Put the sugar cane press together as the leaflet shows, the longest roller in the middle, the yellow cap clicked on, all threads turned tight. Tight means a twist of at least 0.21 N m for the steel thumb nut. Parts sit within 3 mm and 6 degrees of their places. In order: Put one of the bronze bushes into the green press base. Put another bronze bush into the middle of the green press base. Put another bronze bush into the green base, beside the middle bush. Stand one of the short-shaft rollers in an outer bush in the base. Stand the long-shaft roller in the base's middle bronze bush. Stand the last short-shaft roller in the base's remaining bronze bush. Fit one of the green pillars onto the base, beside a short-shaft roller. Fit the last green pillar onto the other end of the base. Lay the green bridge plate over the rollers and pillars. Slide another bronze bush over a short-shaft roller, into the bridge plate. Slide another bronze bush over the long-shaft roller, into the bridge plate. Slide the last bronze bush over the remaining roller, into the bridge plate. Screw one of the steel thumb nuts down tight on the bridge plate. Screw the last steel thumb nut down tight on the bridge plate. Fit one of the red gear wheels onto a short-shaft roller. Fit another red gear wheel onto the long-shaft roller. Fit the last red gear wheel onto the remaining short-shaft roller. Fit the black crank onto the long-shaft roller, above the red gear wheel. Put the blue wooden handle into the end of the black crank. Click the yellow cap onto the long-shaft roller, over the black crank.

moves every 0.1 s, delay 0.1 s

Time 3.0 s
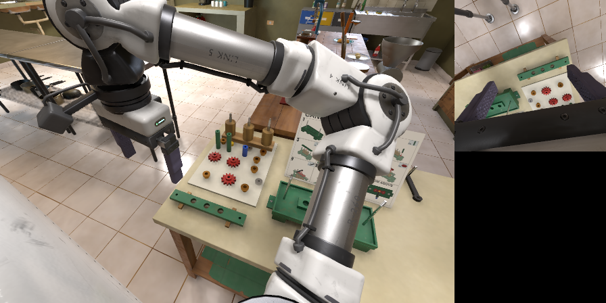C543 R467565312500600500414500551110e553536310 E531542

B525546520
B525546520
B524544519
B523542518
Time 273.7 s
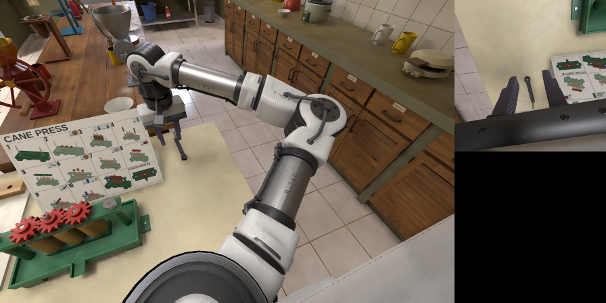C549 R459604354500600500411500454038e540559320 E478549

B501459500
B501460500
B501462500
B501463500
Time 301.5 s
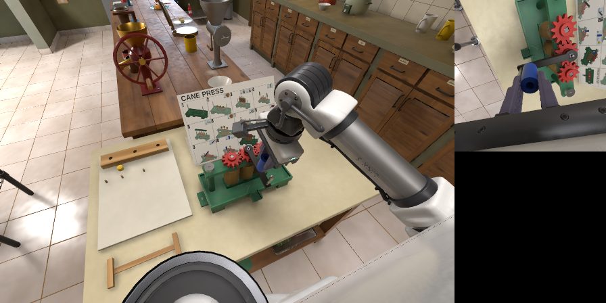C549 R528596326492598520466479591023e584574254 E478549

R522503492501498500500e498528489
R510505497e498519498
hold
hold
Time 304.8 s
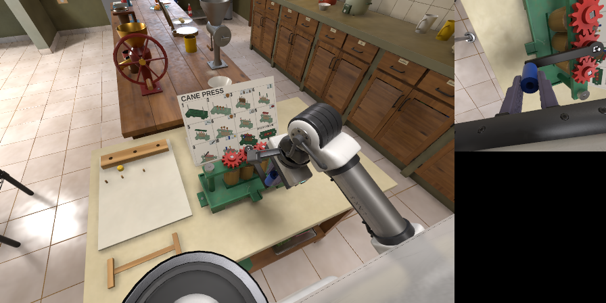C549 R532610324491597523463476590023e582597246 E478549

R499506501e497511503
R499506501
R500505501
R500505501
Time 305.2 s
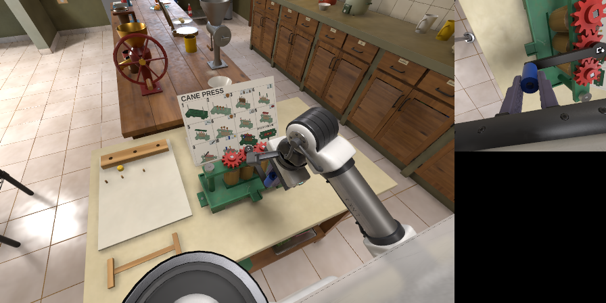C549 R532613325491597523463476590023e581601247 E478549

R500506501
hold
R500502500
hold
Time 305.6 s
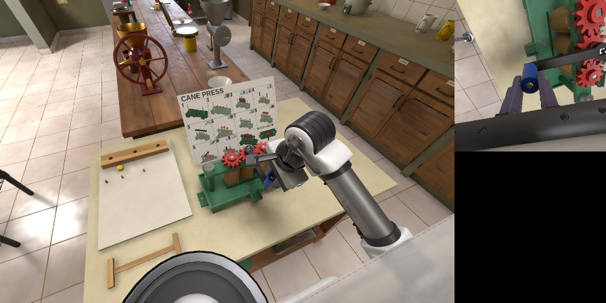C549 R532615325491597523463475590023e580602246 E478549

hold
R500501500500500500515
hold
hold
hold
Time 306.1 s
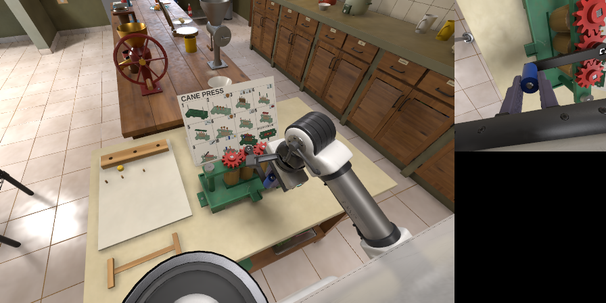C549 R532615325491597523463475590023e580602246 E478549

hold
hold
R500494499
R501483496
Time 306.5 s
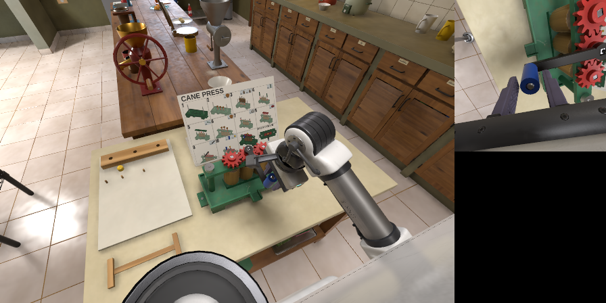C549 R532615325491597523463475590038e580602246 E478549

R497472497500502500500e509463501
R487465502499506500500e513434505
R473471508498510499500e511419513
R458489513498512499500e502437533
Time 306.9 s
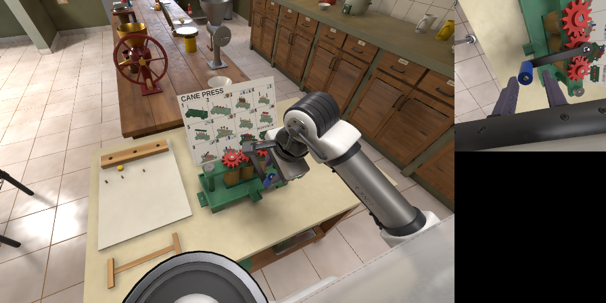C549 R529603325493597523468476592038e584588247 E478549

R450507517498513500500e495463549
R448517518498513500500
R450520518498513500500
R450522517498512500500
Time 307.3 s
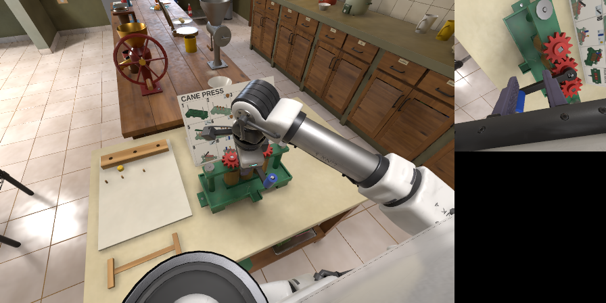C549 R509606332498598520485480597038e582569265 E478549

R450522517498513501500
R449522517498513501500
R449521518498513501500
R450521517498513501500
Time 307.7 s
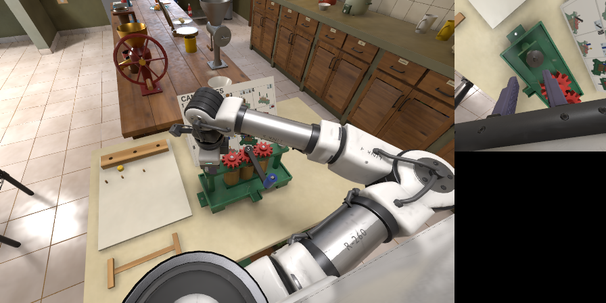C549 R488615339501599517503483599038e572564290 E478549

R450521517498513501500e458506551
R450521517498513501500e456510547
R449521517498513501500
R449521517498512501500
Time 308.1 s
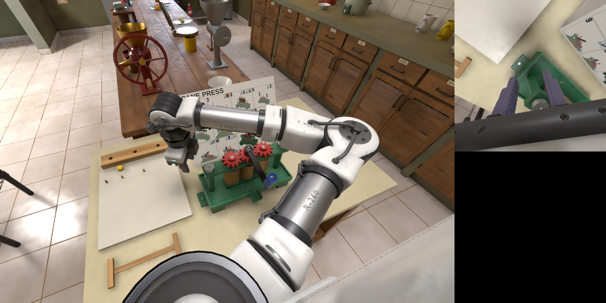C549 R468624346503599512521487597038e555566312 E478549

R449521517498512501500
R449521517498513501500
R449521518498513502500
R449521518498513502500
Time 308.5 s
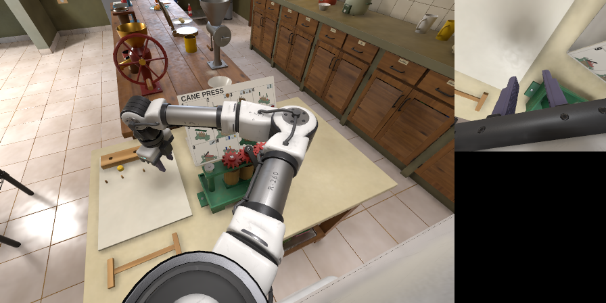C549 R447633353505600508538490592038e535570327 E478549

R450521517499513502500
R449521517499513502500
R449520517499512502500
R449520518498512502500
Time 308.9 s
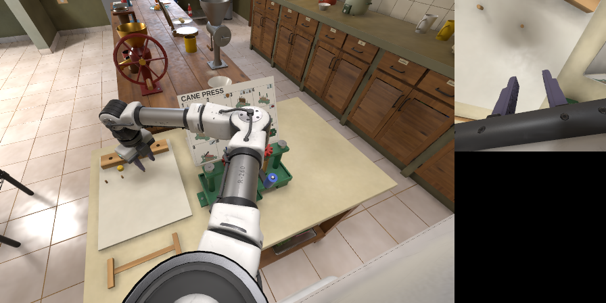C549 R426642360504600505555494584038e514575334 E478549

R449521518498513502500
R448521518498513502500
R449521517499513503500
R451521517499512503500
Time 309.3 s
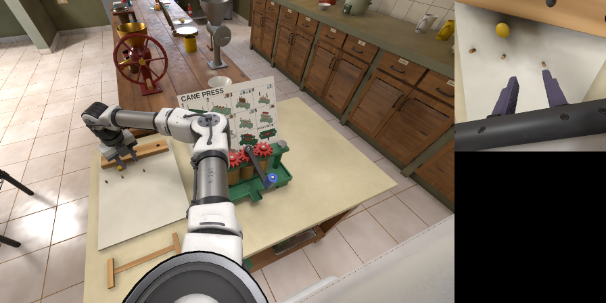C549 R406650367503600501569497573038e491581336 E478549

R458521515499511503500
R468518512500508502500
R480513508500506501500
R491506504
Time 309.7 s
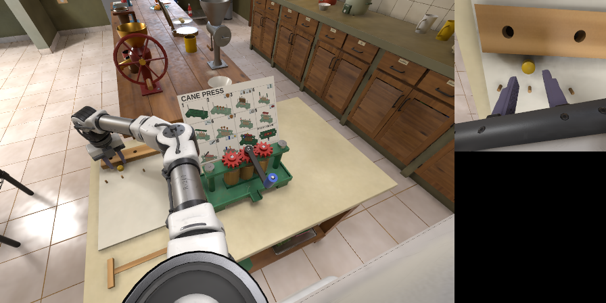C549 R390659372501600500578499562038e471586333 E478549

hold
hold
hold
hold
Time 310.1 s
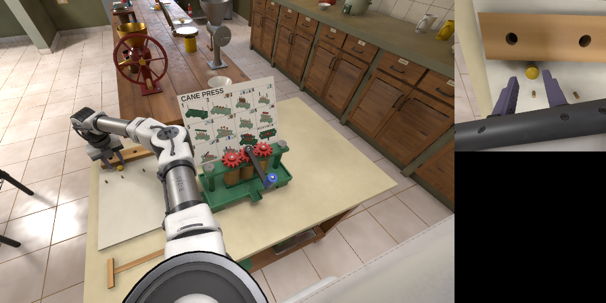C549 R389660372501600500579500561038e468587331 E478549

R502508501
R503516501
R503519501
R501514501
R500508500
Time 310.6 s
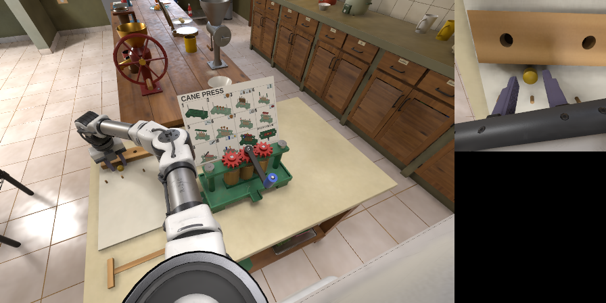C549 R390664373500600500579500561038e468589331 E478549

hold
hold
hold
R500500500500500500462
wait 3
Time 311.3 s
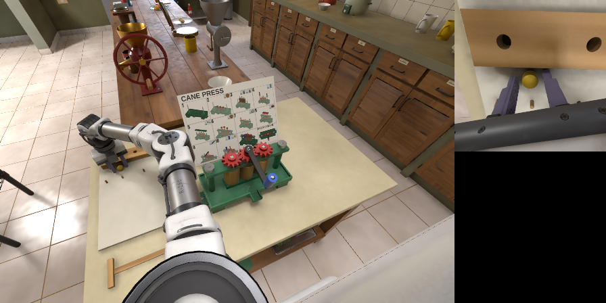C549 R390667373501600500579500561038e468590331 E478549

hold
hold
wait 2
R503495500500499500500
R508485499500497500500
